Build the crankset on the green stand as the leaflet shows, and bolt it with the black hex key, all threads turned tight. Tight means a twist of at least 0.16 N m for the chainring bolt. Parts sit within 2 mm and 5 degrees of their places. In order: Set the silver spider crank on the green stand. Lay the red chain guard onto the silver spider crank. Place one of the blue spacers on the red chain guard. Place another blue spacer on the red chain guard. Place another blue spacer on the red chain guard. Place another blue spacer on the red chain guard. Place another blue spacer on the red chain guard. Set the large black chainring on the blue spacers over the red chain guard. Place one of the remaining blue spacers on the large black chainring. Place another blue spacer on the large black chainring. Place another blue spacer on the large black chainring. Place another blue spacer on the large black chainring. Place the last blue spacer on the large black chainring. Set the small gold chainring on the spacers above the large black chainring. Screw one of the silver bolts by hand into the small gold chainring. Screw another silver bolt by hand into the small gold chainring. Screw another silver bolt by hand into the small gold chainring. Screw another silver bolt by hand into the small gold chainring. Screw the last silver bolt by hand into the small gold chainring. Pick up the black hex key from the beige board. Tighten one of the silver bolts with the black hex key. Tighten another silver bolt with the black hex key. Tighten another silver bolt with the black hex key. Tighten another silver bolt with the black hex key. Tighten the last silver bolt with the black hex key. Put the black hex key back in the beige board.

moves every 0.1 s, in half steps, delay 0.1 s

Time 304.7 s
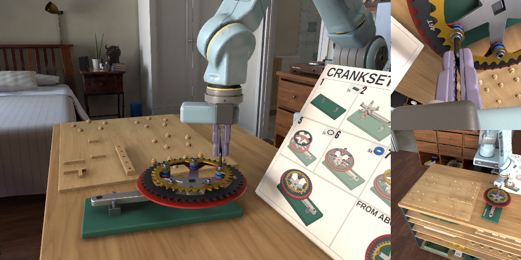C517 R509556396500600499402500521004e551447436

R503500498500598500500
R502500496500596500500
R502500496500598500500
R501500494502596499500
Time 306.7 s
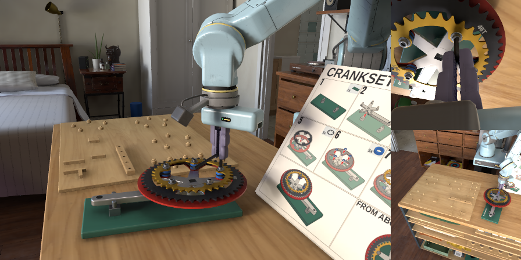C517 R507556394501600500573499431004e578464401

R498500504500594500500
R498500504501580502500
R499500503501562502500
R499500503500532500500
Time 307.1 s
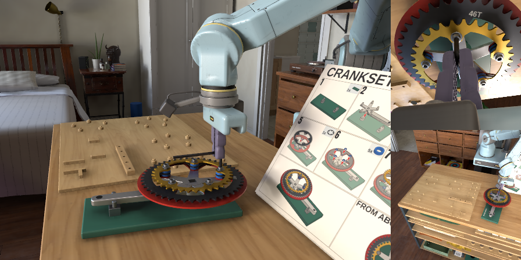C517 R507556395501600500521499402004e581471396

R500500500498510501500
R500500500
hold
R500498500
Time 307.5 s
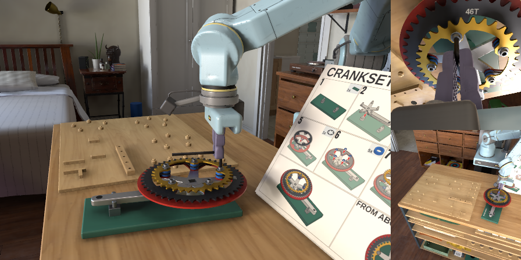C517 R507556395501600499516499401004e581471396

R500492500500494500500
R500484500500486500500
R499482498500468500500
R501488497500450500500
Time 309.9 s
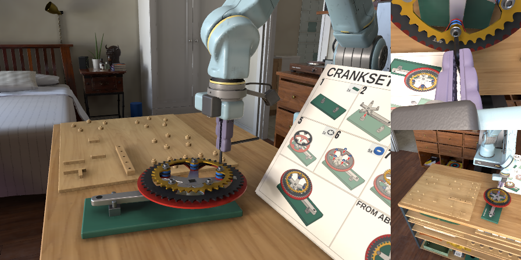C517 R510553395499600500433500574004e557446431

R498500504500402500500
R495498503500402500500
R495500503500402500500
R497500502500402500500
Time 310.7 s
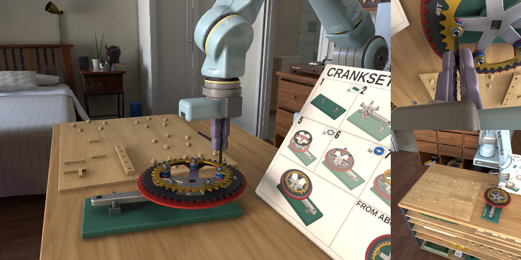C517 R508553396501600499420501439004e545448444

R496500498498402501500
R498500497500400500500
R496500498500402500500
R497500495499406498500
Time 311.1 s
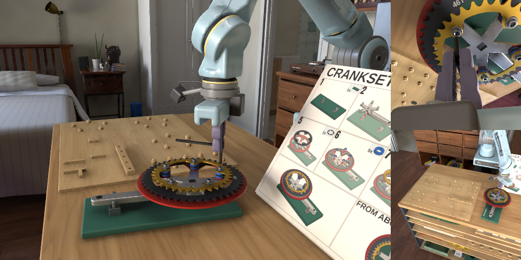C517 R508553395501600500483500402004e540450449

R498500497499420498500
R499502498500438500500
R501500497500466500500
R502500499500490500500
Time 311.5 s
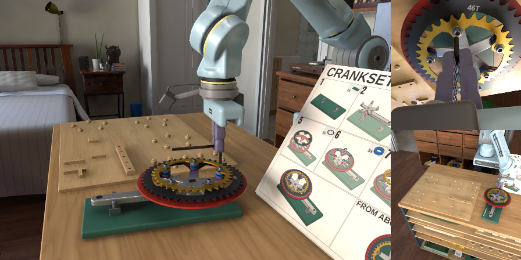C517 R507553395502600500528500404004e537453452

R500500500
R500500500500500500500
hold
hold
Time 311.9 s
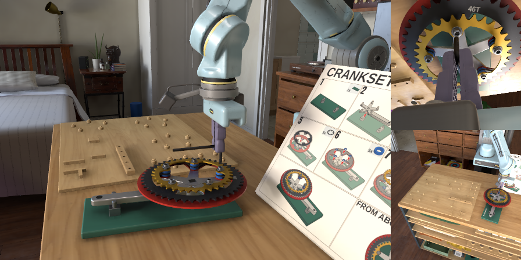C517 R507553395502600500529500404004e537453452

R500506500
R500514500500502500500
R500516500
R500512500
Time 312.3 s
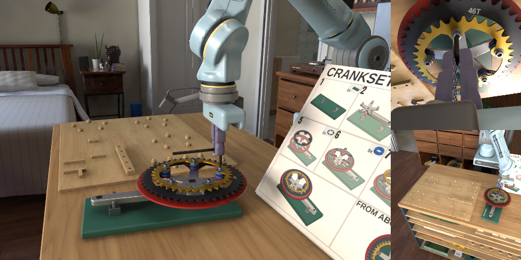C517 R507555395502600500528500404004e536454451

R500506500500506500500
R500502500500514500500
R501498502500530500500
R499498503500550500500
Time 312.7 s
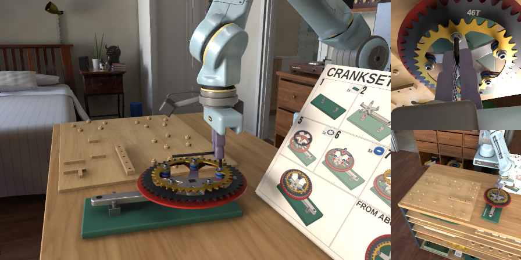C517 R507556395502600500517500401004e536454450

R500500504501574502500
R502500503501592502500
R503500505501600502500
R502500503500600500500
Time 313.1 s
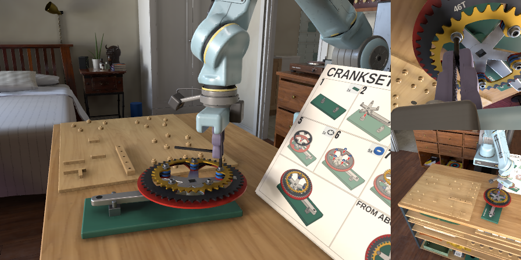C517 R508556396502600499455500411004e541451447

R504500502500602500500
R504500502501602502500
R506500501501600502500e535486465
R504500500502600499500
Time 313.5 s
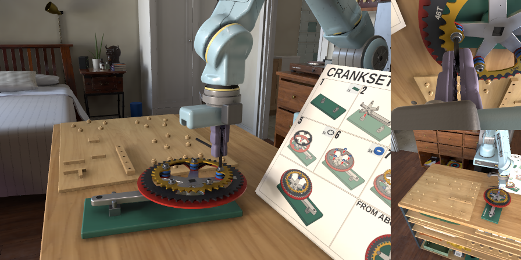C517 R509556396500600499406500467004e547448441

R504500500502602499500
R504500500503602501500
R503500498501602502500
R504500495500600500500
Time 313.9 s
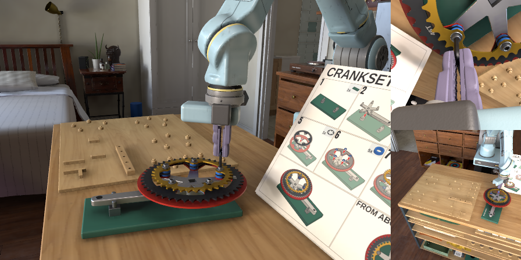C517 R510556396499600500413499550004e553447434

R504500495500600500500
R501500494500602500500
R501500494500600500500
R501500494500600500500
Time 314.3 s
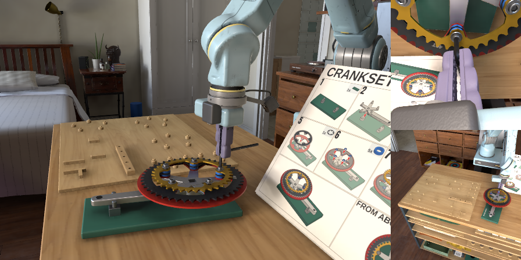C517 R510556395499600500463499593004e559448427

R500500496500600500500
R499500494499602498500
R497500495499600498500
R497500495500600500500
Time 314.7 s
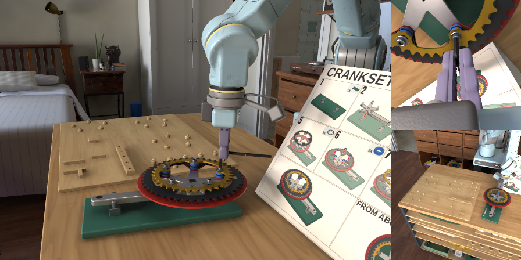C517 R510556394500600501546499589004e565450419

R496500498500600500500e530520461
R496500498500602500500
R494500499500602500500
R494500499500602500500
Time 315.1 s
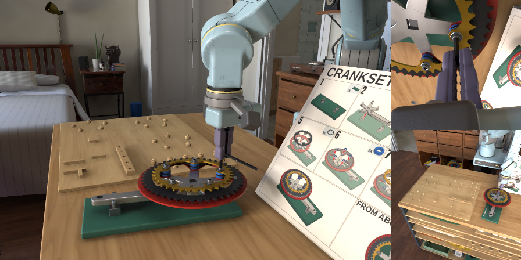C517 R509556393501600502591499541004e571455411

R494500501500600500500
R494500501498600501500
R495500503499600503500
R495500503501602502500
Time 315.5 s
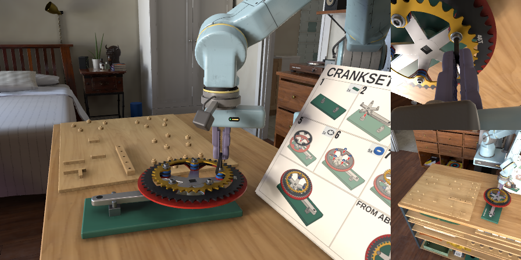C517 R507556393501600501590499457004e575461404

R498500504500600500500
R498500504500598500500
R498500504500588500500
R499500503501576502500
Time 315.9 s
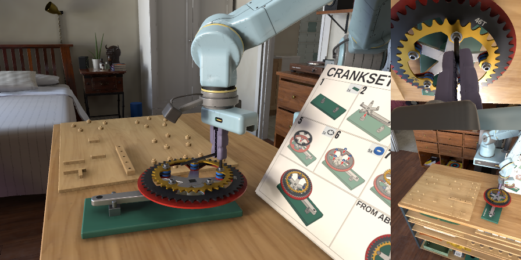C517 R507556394502600500549499413004e579468399

R499500503499560503500
R499500503498544501500
R500500500500524500500
R500500500
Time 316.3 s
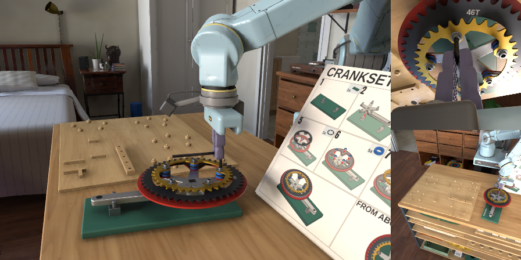C517 R507556395501600499517499402004e581471396

R500500500500502500500
hold
R500500500500498500500
R499500498500484500500
R499498498500470500500
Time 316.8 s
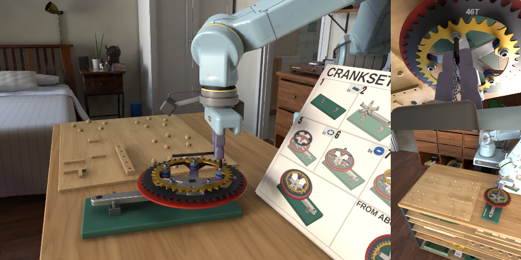C517 R507556395501600500521500402004e581471396

R499492498500476500500
R499484498500486500500
R492482498500466500500
R481484500499440498500
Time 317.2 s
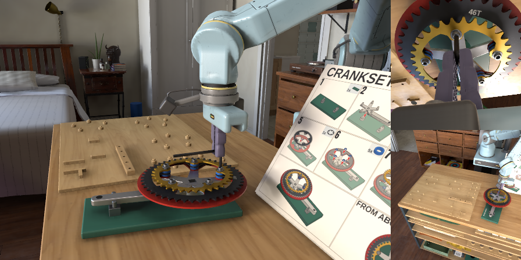C517 R507554394501600500536500407004e580467398

R467488499499426498500
R455492499500424500500
R443496500500422500500
R439496500500424500500
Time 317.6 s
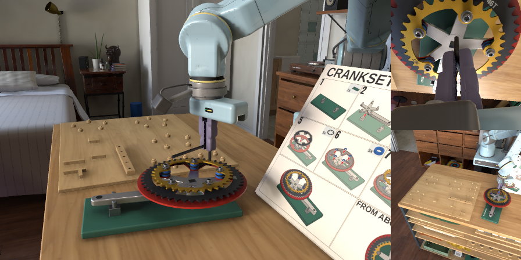C517 R499551394501600501579499439004e569464405

R439498500500424500500
R444500501500426500500
R453502501498424501500
R463504501498424501500
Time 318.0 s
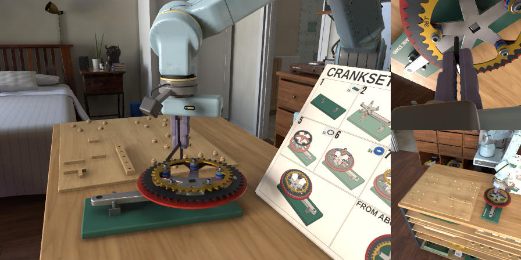C517 R486551394501600501600499492004e557466412

R479504501500424500500
R494504501500430500500
R500502500500456500500
R502500499500484500500
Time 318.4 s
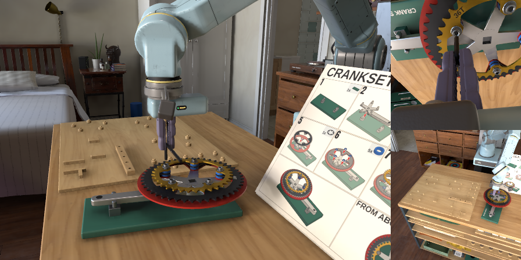C517 R483552395500600501590499544004e552465416

hold
hold
R500508500500520500500
R499514498500534500500
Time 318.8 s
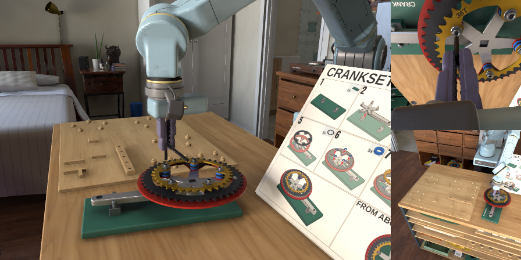C517 R483552395500600501589499545004e552465416

R499512498500526500500
hold
R500506500
R500508500
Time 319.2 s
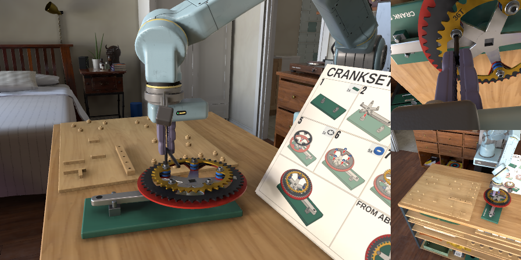C517 R482554394500600501595499531004e553467415

R500506500500506500500
R499504498500514500500e504510491
R499500498500530500500
R497500499500548500500
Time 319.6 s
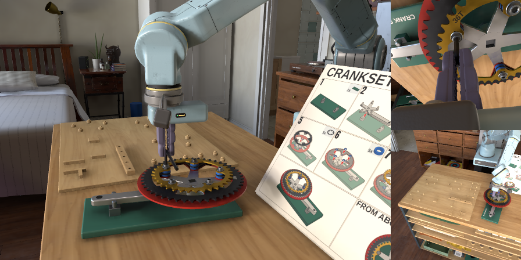C517 R482555395500600501597499523004e553469413

R496500500499566498500
R497500502500580500500
R497500502500584500500
R497500502500588500500
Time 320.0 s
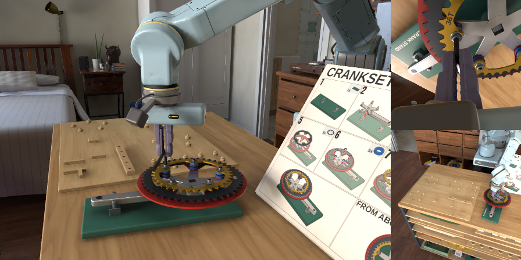C517 R481555395502600501594499465004e555473409

R498500504500588500500
R498500504499584503500
R499500503500584500500
R500500504500582500500
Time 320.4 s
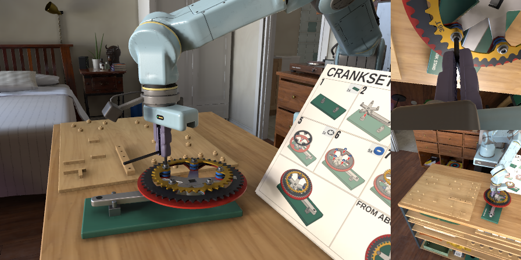C517 R481555395501600500559499420004e557478405

R500500504500574500500
R501498502500558500500
R500492500500526500500
R500484500500496500500
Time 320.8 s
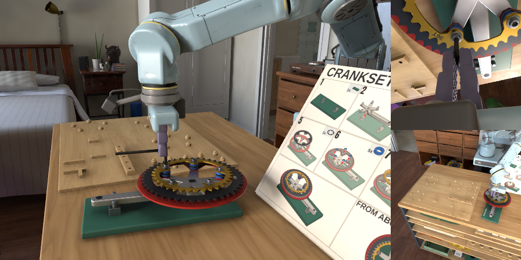C517 R481555396502600499514499401004e558481403

R500482500500470500500
R499488498500450500500
R500496496500428500500e496482512
R501498497500410500500
